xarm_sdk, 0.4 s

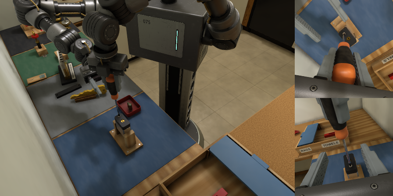R 478 -44 1136, 48 84 -26, 87 -49 0, 60. L 504 3 1190, 1 0 -100, -19 98 0, 29. Base. Camera 920 370 1689, -60 -35 -72, -46 89 -4
right.set_servo_cartesian([478.2, -44.0, 1136.1, 179.2, -74.9, 61.3])
right.set_gripper_position(460)
left.set_servo_cartesian([504.4, 2.7, 1189.9, -179.9, 0.3, -169.2])
left.set_gripper_position(224)
base.move(0.0, 0.0, 0.0)

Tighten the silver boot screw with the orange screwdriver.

right.set_servo_cartesian([478.8, -44.0, 1135.9, 179.4, -74.9, 61.1])
left.set_servo_cartesian([504.7, 2.5, 1195.8, -179.8, -0.1, -167.7])
left.set_gripper_position(1)
base.move(-0.1, 0.0, 0.0)
